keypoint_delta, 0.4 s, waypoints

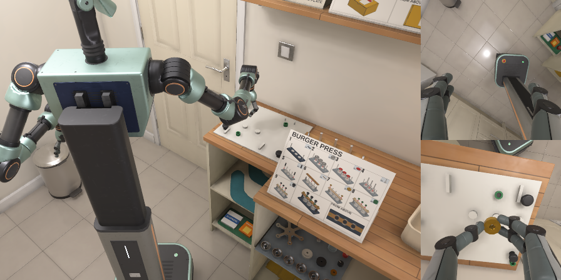R 153 1077 1413, 0 100 0, -90 0 44, 21, tips 0 -19 145, 12 19 146, -12 19 147. L -649 1077 1148, 0 100 0, 100 0 -1, 126, tips 0 75 145, 12 -74 147, -12 -74 147. Base. Camera 1203, -2 66 75, 100 3 0

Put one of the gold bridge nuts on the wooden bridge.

R544479493490499524510499477t500511496i500494498m500490496 L500500500501499501501500501 B500500500
